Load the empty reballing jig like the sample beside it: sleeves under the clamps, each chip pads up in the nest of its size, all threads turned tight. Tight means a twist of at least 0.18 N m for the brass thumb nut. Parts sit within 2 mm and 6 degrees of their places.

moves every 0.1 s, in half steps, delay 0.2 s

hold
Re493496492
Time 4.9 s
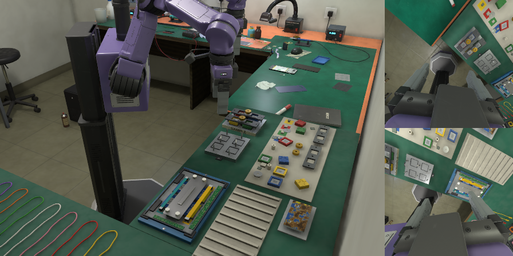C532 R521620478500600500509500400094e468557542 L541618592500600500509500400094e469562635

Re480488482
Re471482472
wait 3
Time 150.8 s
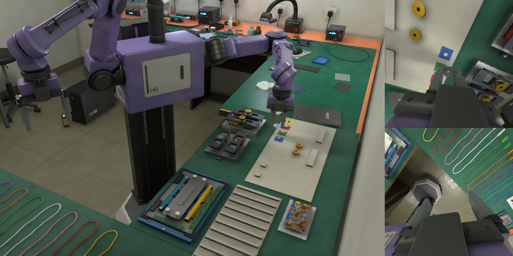C532 R404621450500600500413500451094e437554526 L581678540501600500404501529029e591619623

L370492426499516503500
L373492427499516503500
L379494432498516501500e484456370
L397498440498514501500e480468388
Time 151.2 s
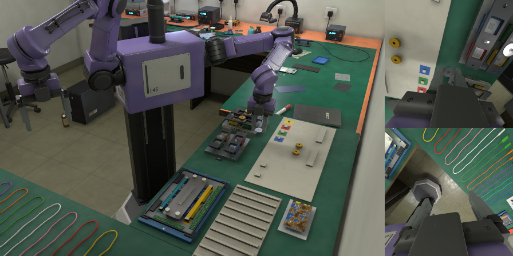C532 R404621450500600500413500451094e437555526 L560676529501600501407500537029e593610605

L417504454499510503500e480482411
L448504470499506503500
hold
hold
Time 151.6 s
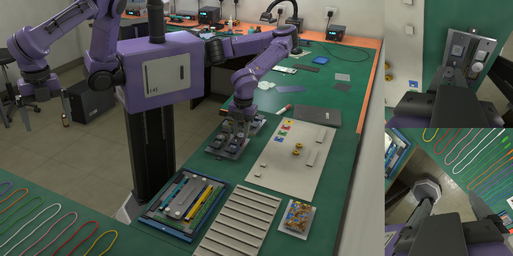C532 R403621450500600500413500451094e437555526 L543676519501600500410501544029e591604586

hold
L499500498
hold
L499502498
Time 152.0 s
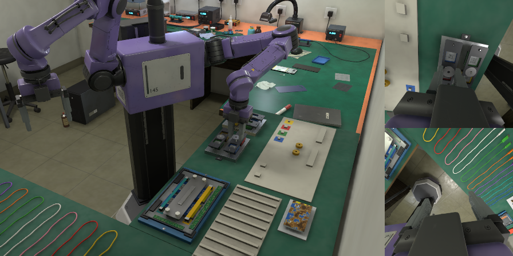C532 R404620450500600500413500451094e436555526 L540676517500600500411500546029e590603582

L500508500
L501514502
L501518502
L501518502
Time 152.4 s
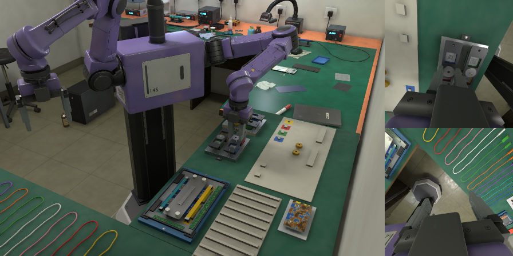C532 R404621450500600500413500451094e436555526 L540677517500600500411500546029e590603582

L500518500
L500514500
hold
hold
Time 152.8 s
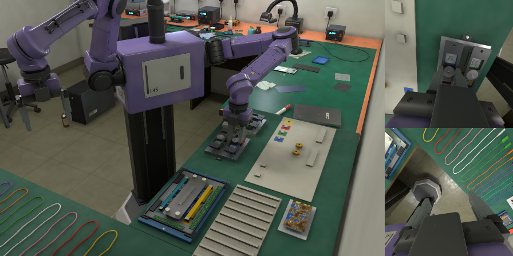C532 R404621450500600500413500451094e436555526 L540680517500600500411500546029e590604582

hold
hold
L500500500500500500510
L500500500500500500507
hold
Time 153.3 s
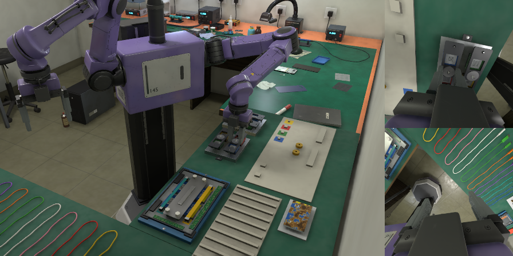C532 R404621450500600500413500451094e436555526 L540680517500600500411500546029e590605581

hold
L503488501
L508468499
L532454495
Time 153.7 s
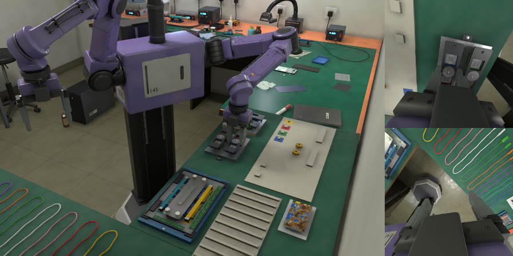C532 R404621450500600500413500451094e436555526 L540680517500600500411500546036e590605581

L567454490e508500538
L597470486e512512545
L618492484e515524546
L625508482e512524538
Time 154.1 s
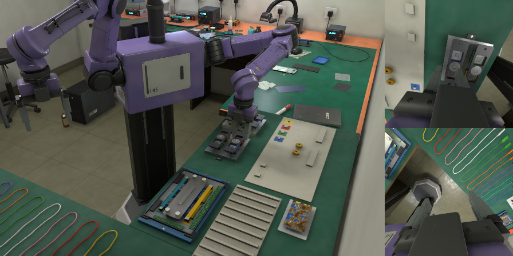C532 R403621450500600500413500451094e436555526 L546674516500600500411500546036e590603585

L628518483e510530528
L628520483
L628522483
L625524482
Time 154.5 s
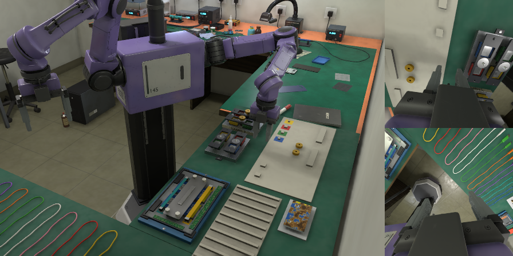C532 R404621450500600500413500451094e436555526 L565675513499600500411499546036e592607591

L622524483
L607524484
L587522487
L559518491
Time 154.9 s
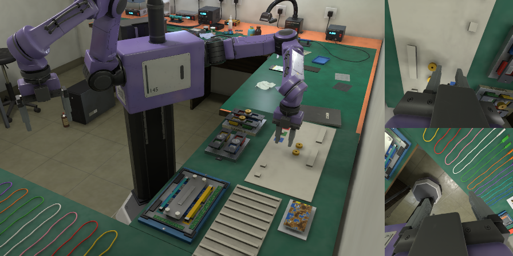C532 R404621450500600500413500451094e436554526 L585678510499600500411499546036e593610593

L534512494
hold
hold
L500500500
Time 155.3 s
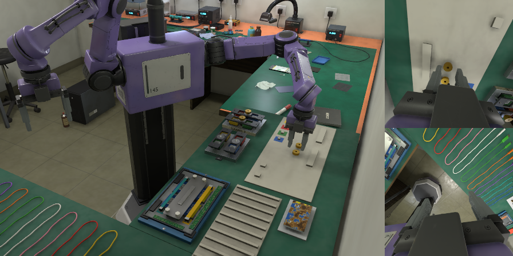C532 R404621450500600500413500451094e437554526 L595681509499600500411499546036e593612592

hold
L498502501
L499516498
L499530498e501514497
L499538498e502520493
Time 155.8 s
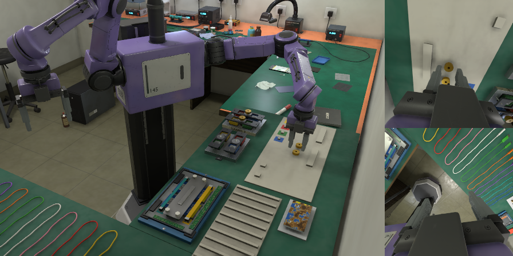C532 R404621450500600500413500451094e437554526 L595682509500600500411500546036e593612591

L499534498
L500524500
L500514500
hold
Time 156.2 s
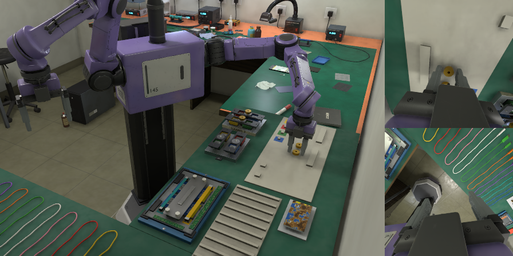C532 R404621450500600500413500451094e437555526 L595687508500600500411500546036e594614591

hold
L500502500
L500500500500500500480
hold
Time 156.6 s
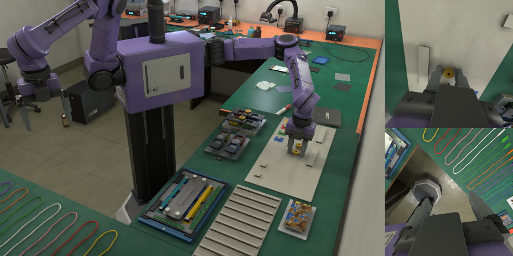C532 R404621450500600500413500451094e436555526 L595688509500600500411500546036e594615590

L500500500
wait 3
L484482504
L465466509
L431454515
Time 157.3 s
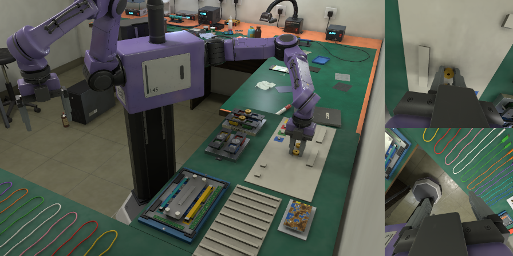C532 R404621450500600500413500451094e437555526 L595688509500600500411500546024e594615590

L404456523
L384464526
L374472529e498484507
L371476531e497486497
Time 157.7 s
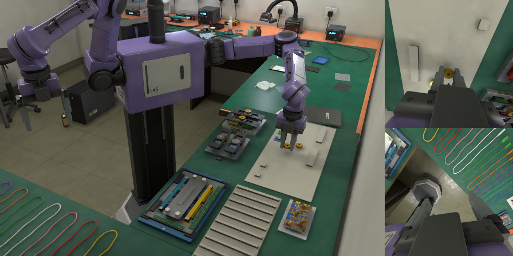C532 R404620450500600500413500451094e437555526 L584682511500600500411500545024e594612593

L369478531
L369478531
L369478531
L369478531
